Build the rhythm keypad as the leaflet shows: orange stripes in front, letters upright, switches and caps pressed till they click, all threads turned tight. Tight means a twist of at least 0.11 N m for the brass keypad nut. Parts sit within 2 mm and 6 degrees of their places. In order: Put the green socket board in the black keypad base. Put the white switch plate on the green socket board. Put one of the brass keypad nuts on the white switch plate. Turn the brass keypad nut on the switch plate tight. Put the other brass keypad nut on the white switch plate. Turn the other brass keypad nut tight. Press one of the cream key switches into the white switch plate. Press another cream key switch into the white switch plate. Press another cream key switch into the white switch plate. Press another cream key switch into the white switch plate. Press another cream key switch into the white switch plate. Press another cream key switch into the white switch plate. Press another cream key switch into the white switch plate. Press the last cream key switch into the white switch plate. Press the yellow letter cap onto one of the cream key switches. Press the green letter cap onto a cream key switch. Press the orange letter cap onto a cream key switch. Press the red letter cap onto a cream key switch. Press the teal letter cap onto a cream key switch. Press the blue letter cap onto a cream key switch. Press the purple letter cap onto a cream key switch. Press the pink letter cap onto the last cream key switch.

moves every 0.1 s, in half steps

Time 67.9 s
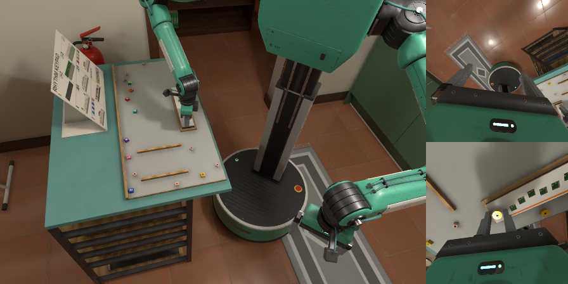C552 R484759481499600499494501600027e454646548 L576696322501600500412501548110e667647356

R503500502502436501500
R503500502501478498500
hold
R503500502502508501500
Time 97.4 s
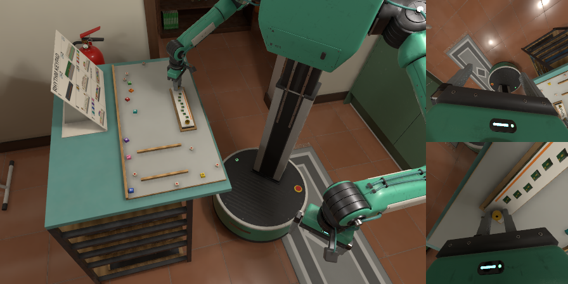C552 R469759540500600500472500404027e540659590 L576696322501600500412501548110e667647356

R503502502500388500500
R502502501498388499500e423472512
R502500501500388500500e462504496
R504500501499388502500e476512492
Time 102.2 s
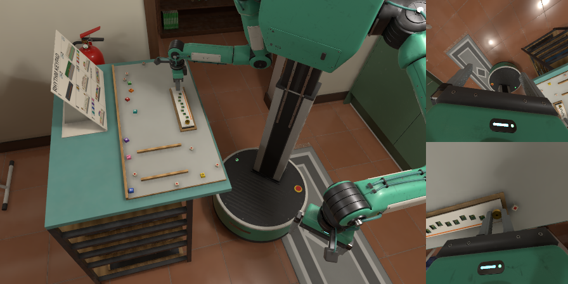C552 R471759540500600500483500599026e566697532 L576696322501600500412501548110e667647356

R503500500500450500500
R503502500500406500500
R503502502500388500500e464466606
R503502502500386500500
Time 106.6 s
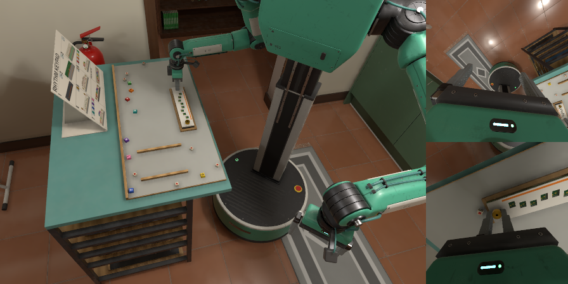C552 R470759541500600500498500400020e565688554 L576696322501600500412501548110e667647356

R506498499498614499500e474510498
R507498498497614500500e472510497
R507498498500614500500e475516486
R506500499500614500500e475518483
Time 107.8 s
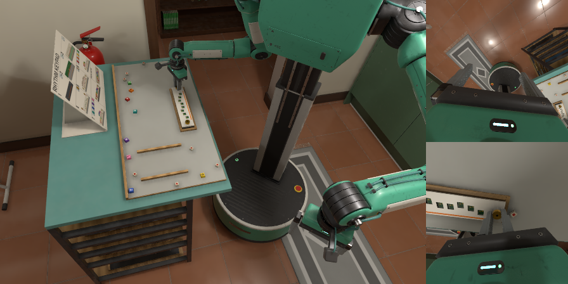C552 R470759540499600500455499589019e567695540 L576696322501600500412501548110e667647356

R504498501498566499500e470528444
R504498501498522499500
hold
hold
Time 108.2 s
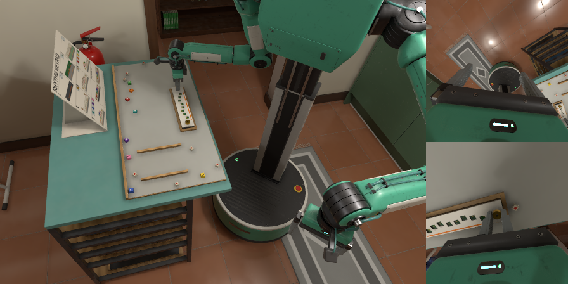C552 R471759540500600500483500599019e566697532 L576695322501600500412501548110e667647356

R504498501500498500510
R504498501500498500508
hold
hold
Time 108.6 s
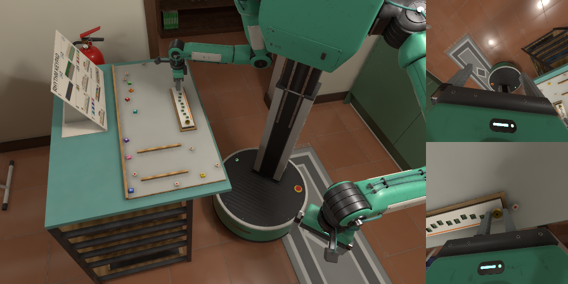C552 R471759540500600500483500599027e567697532 L576696322501600500412501548110e667647356

R500502500500492500500
R500502500500450500500
R502502501502406501500
R503502502500388500500
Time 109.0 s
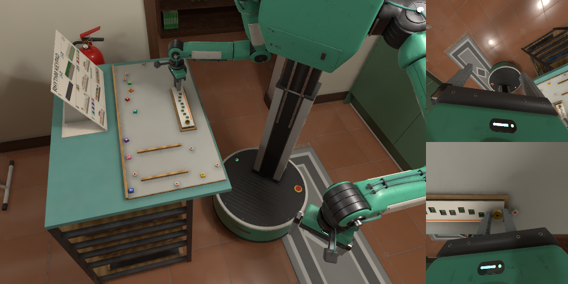C552 R470759540500600501448499585027e566694542 L576696322501600500412501548110e667647356

R503502502500386500500
R504502501500386500500
R503500500500386500500
R503500500500386500500
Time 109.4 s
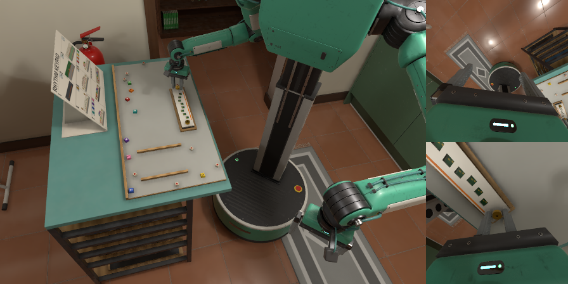C552 R470759540500600501401500514027e561682564 L576696322501600500412501548110e667647356

R504502501498386499500
R503502502498386499500
R503500502499386502500
R503500502499386502500
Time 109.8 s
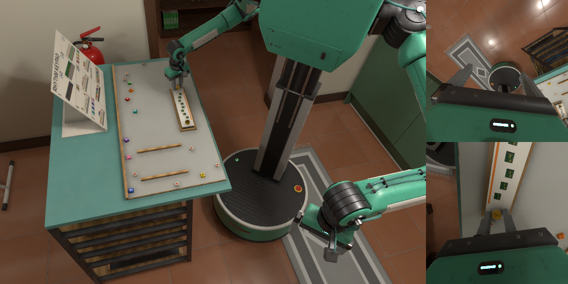C552 R470759540500600501420500440027e549668583 L576696322501600500412501548110e667647356

R503500502498386499500
R502502501498386499500
R502502501500386500500
R503500502500386500500e426474511
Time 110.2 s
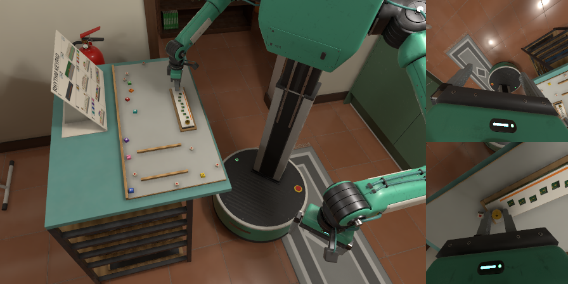C552 R469759540500600501507501400027e530652594 L576696322501600500412501548110e667647356

R503500502500386500500e464504495
R504500501497386500500e466506495
R504500501497386500500e464504495
R503502500500386500500e468508493
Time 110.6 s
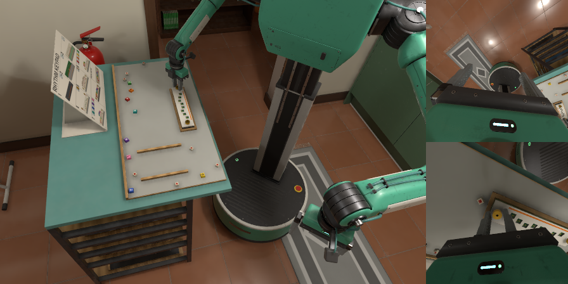C552 R469759541500600500581500442027e527650595 L576696322501600500412501548110e667647356

R503502500500386500500e472512491
R503502502500386500500e474512491
R503500502499386502500e476512492
R504500501499386502500e476512492
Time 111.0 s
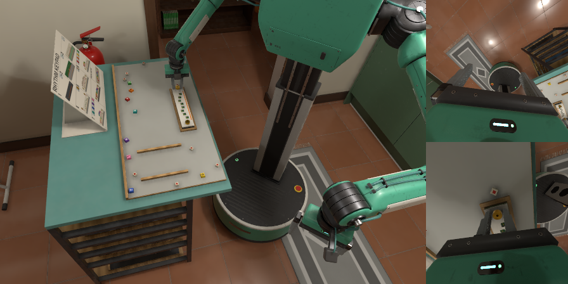C552 R469759541500600500597500526027e527649595 L576696322501600500412501548110e667647356

R504500501500386500500e474514491
R503502500500386500500e473514489
R503502500500394500483e476516489
R504502501500434500500e480518490
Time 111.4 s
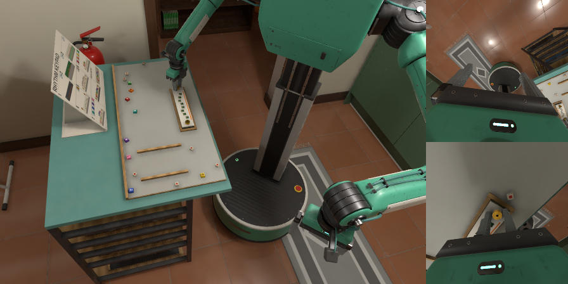C552 R469759540500600500544500590026e527649595 L576695322501600500412501548110e667647356

R504502501500478500500
hold
R504502501500508500500
R503500500500550500500
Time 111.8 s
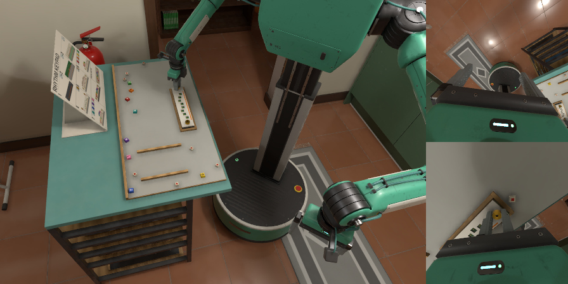C552 R469759541500600501537500593020e527650595 L576696322501600500412501548110e667647356

R503500500500592500500e552574462
R504500498499610502500
R504500498499616502500e560588438
R502500497499616502500
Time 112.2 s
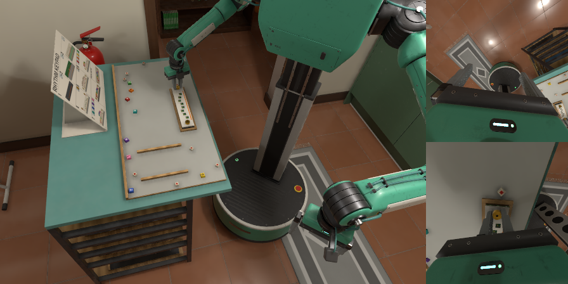C552 R469759541500600501592500540019e545664586 L576695322501600500412501548110e667647356

R502500497499616502500e544584423
R502500497499616502500
R502500497499614502500e529580409
R501500498499614502500
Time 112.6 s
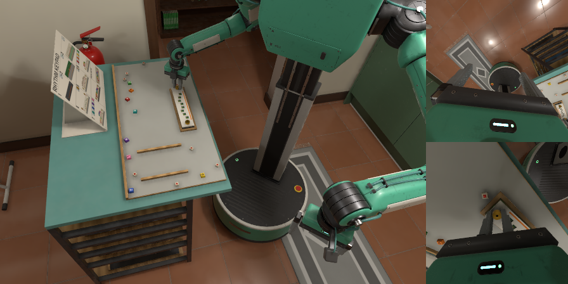C552 R470759541500600501593500464019e559679570 L576696322501600500412501548110e667647356

R501498498499616502500e513572397
R501498498499616502500e502556418
R504500498499616502500e486532459
R503500500499616502500e478516486
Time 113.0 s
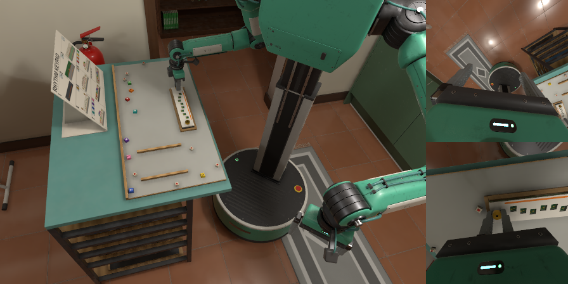C552 R470759540501600500521500402019e564688554 L576696322501600500412501548110e667647356

R503498500499616502500e475512493
R503500500499614502500e475512496
R504500498499614502500e475512496
R506500499499616502500e475512493
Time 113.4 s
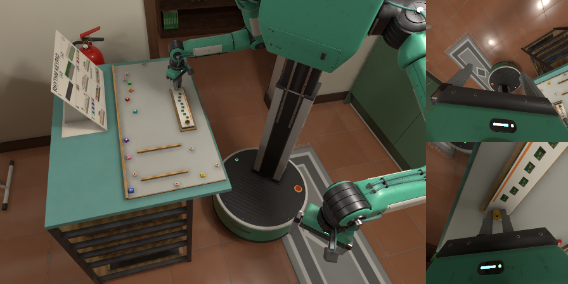C552 R470759540500600500437500422019e565688554 L576696322501600500412501548110e667647356

R504500501497614500500e475512493
R504500501498614499500e472512494
R504500501500616500500e472512497
R504500501500614500500e474510498
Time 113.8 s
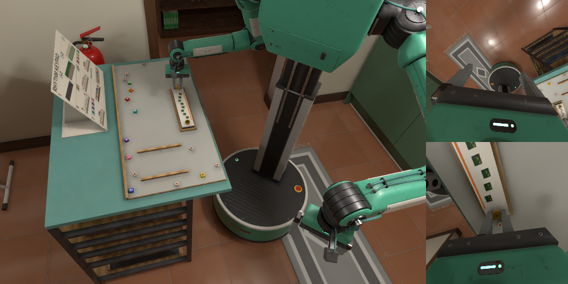C552 R470759540500600501400500500019e565689553 L576696322501600500412501548110e667647356

R504500501498614499500e475516486
R504500501497614500500e480526467
R504498501499614502500
R504498501500614500500
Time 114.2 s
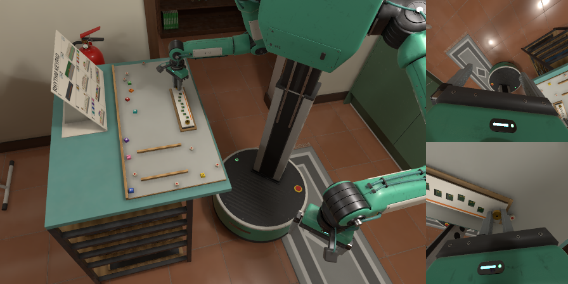C552 R470759540500600500436499577019e566692545 L576696322501600500412501548110e667647356

R504498501500608500500e474544405
R504498501499566502500
R504498501499522502500
hold
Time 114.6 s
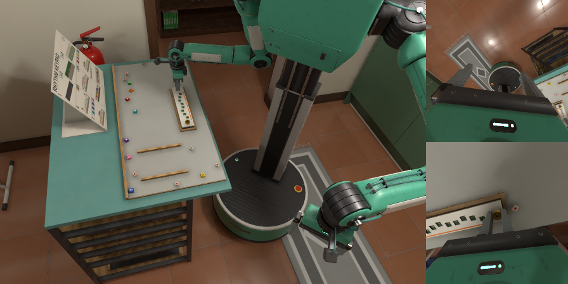C552 R470759540499600501483499599019e567697532 L576696322501600500412501548110e667647356

hold
R504498501498498499510
R504498501498498499508
hold
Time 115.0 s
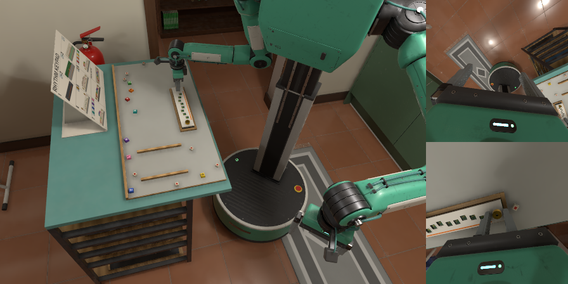C552 R471759540500600500483500599029e566697532 L576696322501600500412501548110e667647356

hold
R502502501500492500500
R502502501500452500500
R503502500502408501500
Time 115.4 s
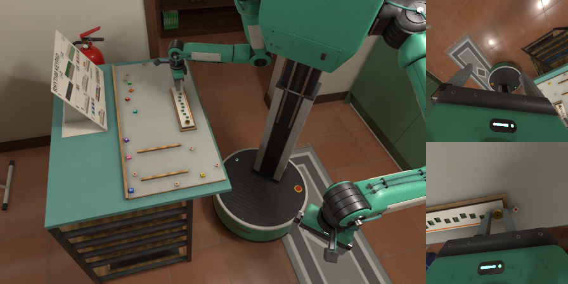C552 R470759540500600500467500595027e566696537 L576696322501600500412501548110e667647356

R504502501500390500500
R503502502500388500500
R502502501500386500500
R503500500500386500500
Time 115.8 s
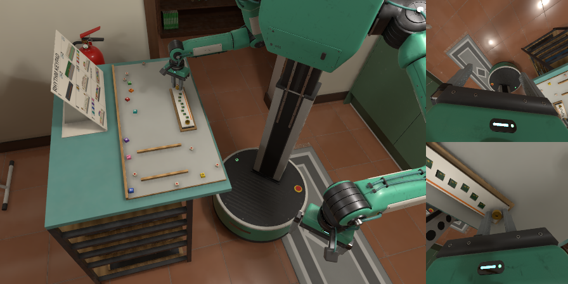C552 R470759540500600501407500536027e563686559 L576695322501600500412501548110e667647356

R503500500500388500500
R504500501498388499500
R503502502498388499500
R503502502499388502500
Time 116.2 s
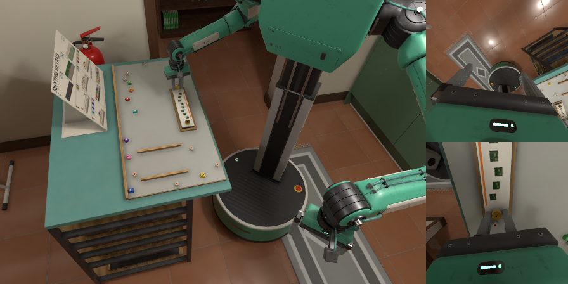C552 R470759540500600501412501452027e553672578 L576696322501600500412501548110e667647356

R504500501499390502500
R504500501500390500500
R503500502500388500500
R503500502498388499500
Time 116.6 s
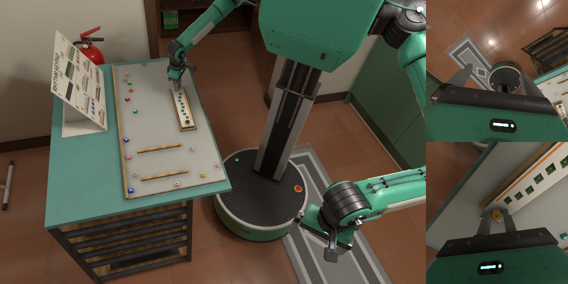C552 R470759540500600501470501405027e537657591 L576696322501600500412501548110e667647356

R503502502498388499500e403456519
R502502501500388500500e439486501
R502500501499388502500e468508493
R504500501497388500500e477514490
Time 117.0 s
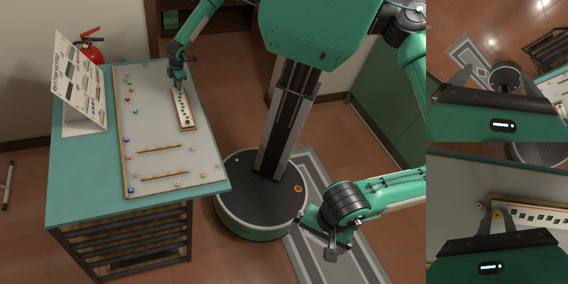C552 R469759540500600500562501422027e527649595 L576696322501600500412501548110e667647356

R504500501500388500500e477516490
R504500501500388500500e476516489
R503502500500388500500e474514491
R502502501499386502500e474512491
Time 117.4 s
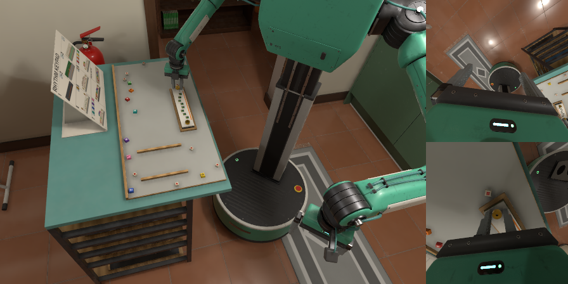C552 R469759540500600501600500497027e527649595 L576696322501600500412501548110e667647356

R503500502499386502500e476512492
R506500502500396500483e473512492
R504500501500436500500e470512490
hold
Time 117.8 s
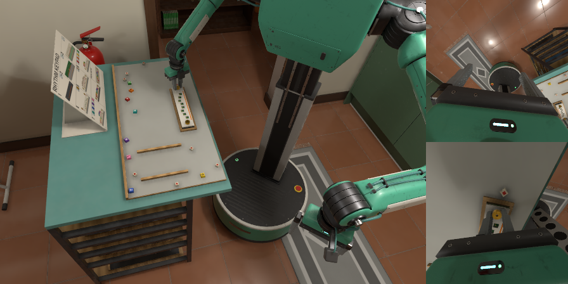C552 R469759541500600500577500563021e526649595 L576695322501600500412501548110e667647356

hold
R503500500500508500500
R503500500500546500500
R503500500500588500500
